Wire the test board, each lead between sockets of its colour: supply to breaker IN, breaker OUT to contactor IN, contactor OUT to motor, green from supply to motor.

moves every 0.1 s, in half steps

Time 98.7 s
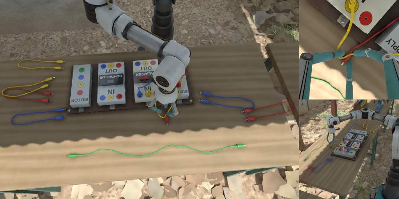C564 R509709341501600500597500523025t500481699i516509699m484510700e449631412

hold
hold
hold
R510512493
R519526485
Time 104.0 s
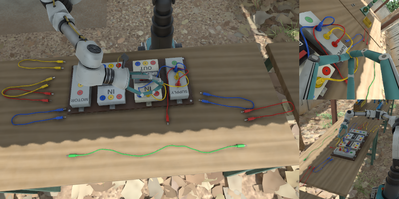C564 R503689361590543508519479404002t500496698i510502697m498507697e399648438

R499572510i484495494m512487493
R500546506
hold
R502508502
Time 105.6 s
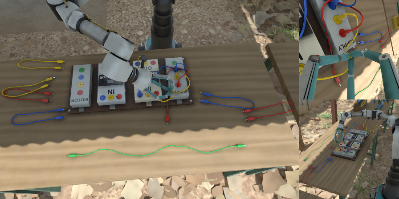C564 R515697358566575508558456431002t500497698i510502697m498507697e411642428

R558496492446438558500e600440441
R557500490452434560500
R557504490458432559500
R560510492464428561500
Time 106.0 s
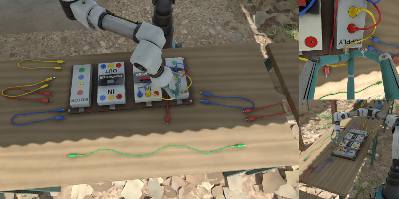C564 R520698356541591505585464462001t500497698i510502697m498507697e427633419

R560520492470426560500
R558530494476428560500
R550540496484440549500e632488474
R542544497489456537500e603500484
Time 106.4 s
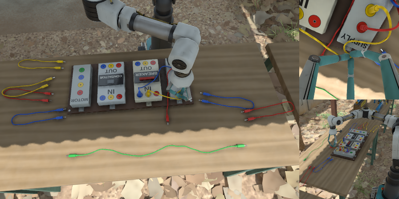C564 R527704354507600502600493504001t500497698i510502697m497506697e449628412

R526534500t500505498i490498497m506492497e567504489
R514520501497488510500t500491500i501504500m493499500
Rt500482502i508509502m485505502
Rt500482502i510510502m483507502
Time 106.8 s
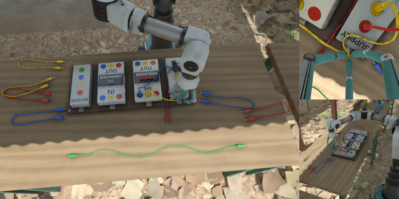C564 R529708354500600501599500512020t500483699i515508698m487508699e457628411

Rt500488501i508506502
Rt500497500m496502501
hold
R502494502t500503500i498499500m502499500
R500478500t500502499i497498499m503498499
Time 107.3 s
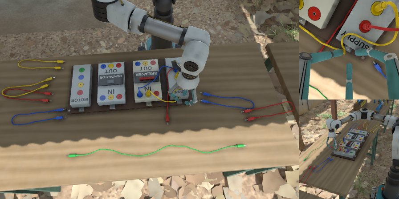C564 R529708354500600500599500512032t500478700i519511700m481511700e457628411

R494460496t500507498i491494497m510494497
R475454484t500501500i499499500m501499500
R452460469t500505499i494497498m506496498
R433478457t500499501i503502501m497502501
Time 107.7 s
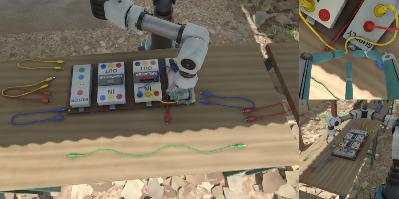C564 R525702351501600500599499512019t500482698i513508698m487507698e455626411

R424494451t500502499i497498499m504498499
R424510451t500499501i503502502m496502502e478510502
R431522457t500499501
R449536468
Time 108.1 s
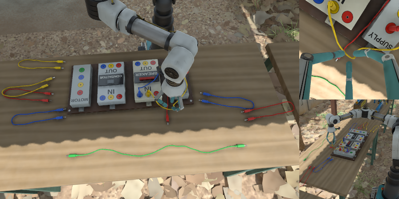C564 R513703344501600501599499512024t500481699i515509699m484509700e451627412

R469544482
R487536493i501500500
hold
hold
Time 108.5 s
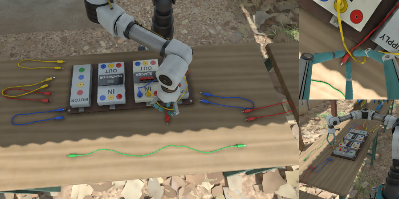C564 R511709342500600501599499512025t500481700i516509699m484509700e450630412

hold
R502500504
hold
R502498500
R505494482
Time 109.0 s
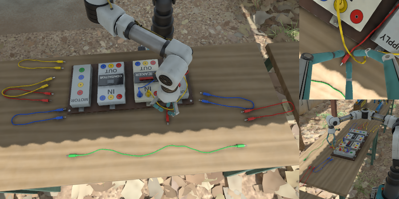C564 R511709342500600500599500512025t500481700i516509699m484509700e450631412

R507494463
R516510451
R524534450498498502500
R522554474
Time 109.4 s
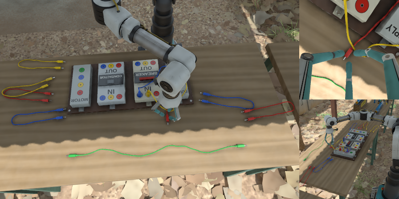C564 R512710335500600501599499512025t500481700i517509699m484509700e458633411

R514560499e522530498
R504548522
R498534530
R498526526
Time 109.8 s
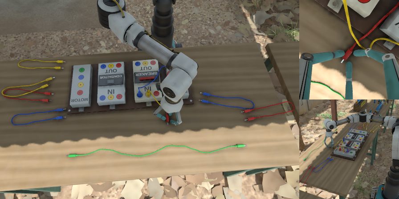C564 R513719336500600500599500513025t500481700i517509699m484509700e459636410

R501524518
R501518510
hold
Rt500505500i497498500m505498500
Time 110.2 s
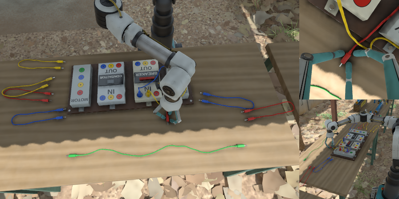C564 R513720337500600499599500513025t500481699i516509699m483509699e457637411

Rm504498500
hold
Rt500505500i497498501m504498500
hold
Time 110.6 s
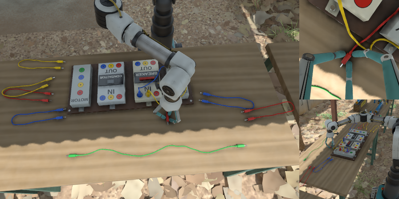C564 R513720337499600499599501513018t500484699i513507699m486508699e457637411

Rt500505500i497498500m504498500
Rt500499500i496498500m500501500
Rt500499500
Rt500501500i499500500m501500500
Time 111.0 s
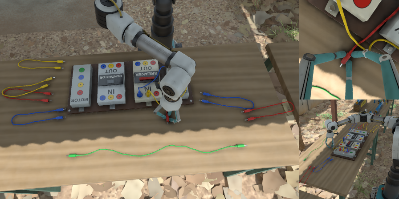C564 R513720338499600499599501513015t500484699i511506699m488507699e458637411

Rt500508498i493497498m508496498
Rt500513496i486493495m515492495
Rt500516494i482490492m518489492
Ri485490493
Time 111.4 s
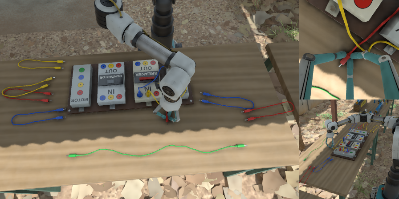C564 R513720338499600499599501513007t500486698i507506698m496506697e457637411

Rm511490494
Rt500515496
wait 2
R504480504
R502446504500502498500
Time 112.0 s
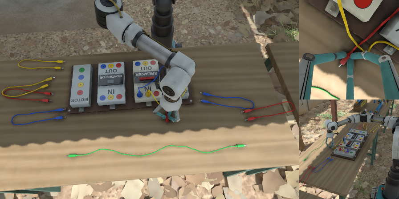C564 R513721338499600499599501513006t500487698i507505697m496505697e458637411

R498410504501514488500
R492382507502530474500t500510497i492493497m505494498e440450508
R487382509509548459500
R485392509516560449500t500511497i490493496m506493497
